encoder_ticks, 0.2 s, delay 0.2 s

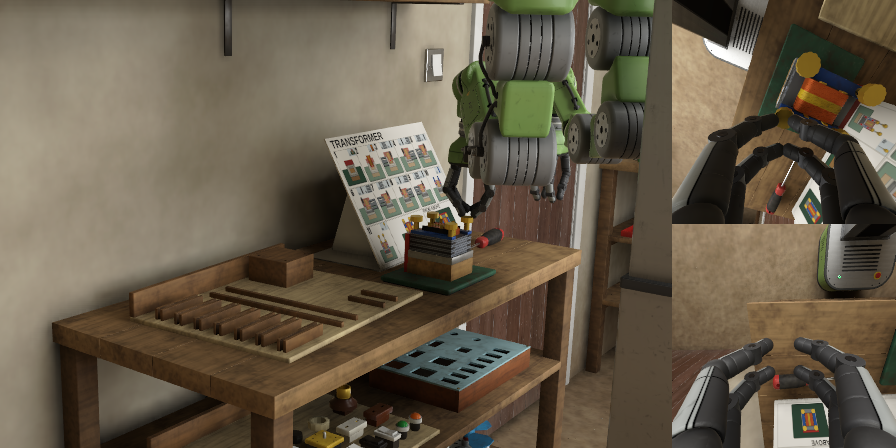R joints 51 -24 89 48 60 -148 -80, 332 -504 135, 0 0 -100, 0 100 0, 22, tips 18 -19 147, 18 19 147, -18 19 147, -18 -19 146. L joints -54 11 60 43 61 -149 -44, 374 -205 142, 1 0 -100, 93 36 1, 9, tips 18 11 146, 18 -14 146, -18 -6 143, -18 6 143. Torso joints 757. Base. Camera -513 1476 536, 57 -79 -22, -81 -59 2
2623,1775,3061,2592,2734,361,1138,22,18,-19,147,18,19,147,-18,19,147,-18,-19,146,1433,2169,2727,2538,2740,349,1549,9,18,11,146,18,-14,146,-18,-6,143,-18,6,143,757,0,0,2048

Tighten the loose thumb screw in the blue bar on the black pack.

2622,1777,3052,2597,2729,367,1133,23,18,-20,146,18,20,147,-18,19,147,-18,-19,147,1420,2129,2746,2566,2746,348,976,0,18,2,142,18,1,140,-18,0,140,-18,-1,140,761,0,0,2048
